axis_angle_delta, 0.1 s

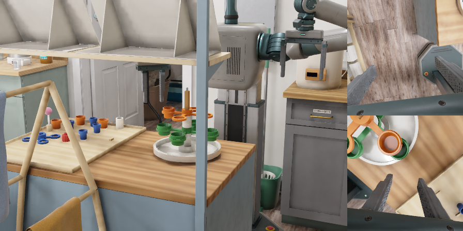R 576 -142 193, 1 0 -100, 64 -77 1, 55. L 427 400 304, 0 0 -100, 0 -100 0, 128. Base. Camera 2226 708 618, -88 -41 -26, -42 91 0

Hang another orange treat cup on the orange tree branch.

right position: -2.3 -6.3 -2.3; rotation: -0.06 0.35 0.94 1.5
left position: 0.0 0.0 0.0; rotation: 0.99 0.12 0.12 0.1
base: 0.0 0.0 0.0
